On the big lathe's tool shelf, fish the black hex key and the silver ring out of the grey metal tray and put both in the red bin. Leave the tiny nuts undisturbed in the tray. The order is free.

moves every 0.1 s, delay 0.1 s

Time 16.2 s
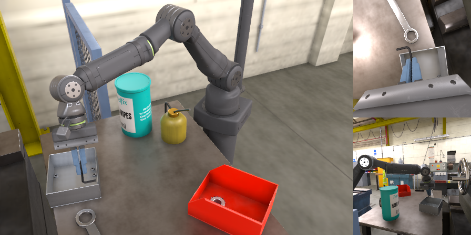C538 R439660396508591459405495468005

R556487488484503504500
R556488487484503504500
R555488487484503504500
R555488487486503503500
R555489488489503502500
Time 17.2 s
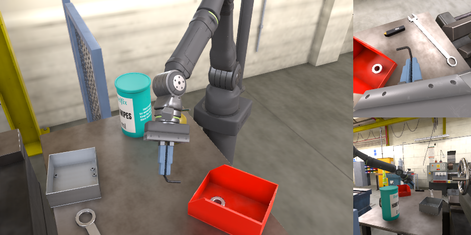C538 R496648383495569428404476483005

R556490487508501496500
R556492486512500495500
R555498487515500495500
R555506487517500494500
R549520489517500494500
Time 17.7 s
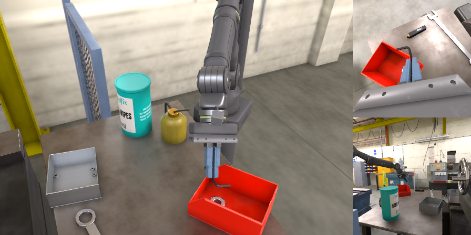C538 R525644377499580440403484481005

R537535491516500494500
R523549494514500495500
R509554498511500496500
R502555500507500497500
R500552500
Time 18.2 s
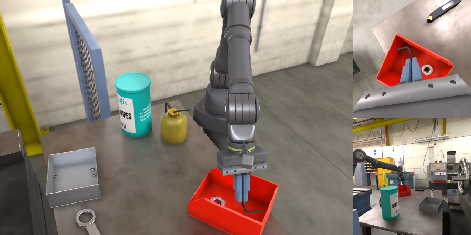C538 R542663373506593464402498479005

R500541500
R500527501500500500514
R500511501
hold
R500500500
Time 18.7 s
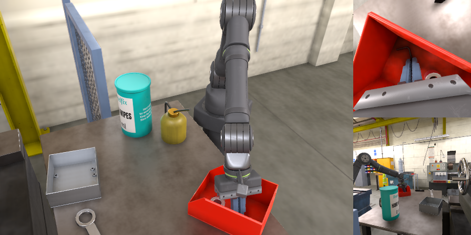C538 R542681373507594467402500479005

hold
hold
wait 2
R500493500
R500483500
R500469501497500500500
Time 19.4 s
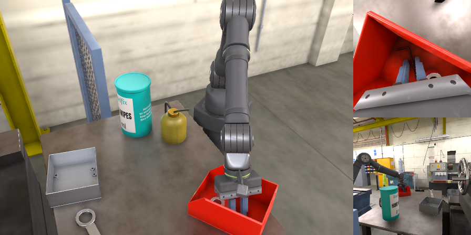C538 R542680373507594467402500479019

R500459503493500500540
R500452506488500501540
R500451508485501501540
R501455510484501500540
R501461510485501500540
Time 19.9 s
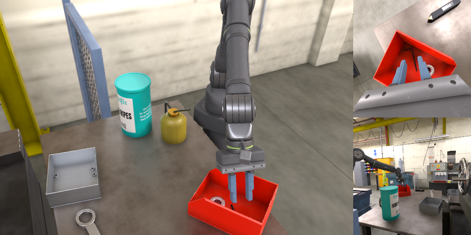C538 R542659375506588453402496480042

R500470509489500500540
R500479507494500500529
R500490503
hold
R500500500
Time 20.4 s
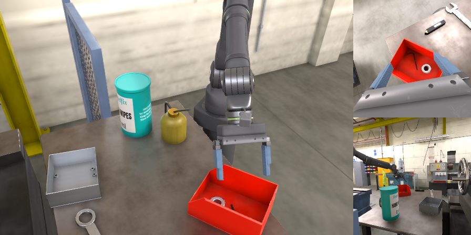C538 R542645379506579439402493482110

hold
hold
hold
hold
hold
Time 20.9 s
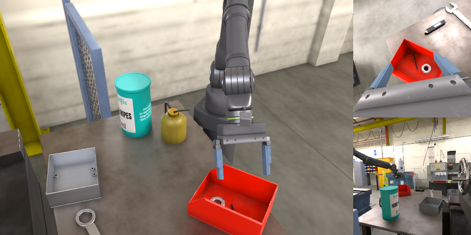C538 R542645379506579439402493482110

hold
hold
hold
hold
hold
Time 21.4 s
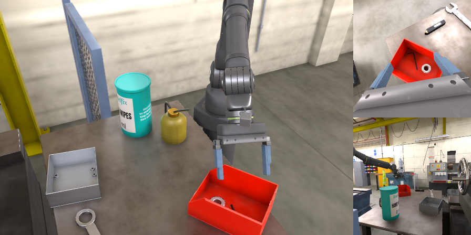C538 R542645379506579439402493482110

done
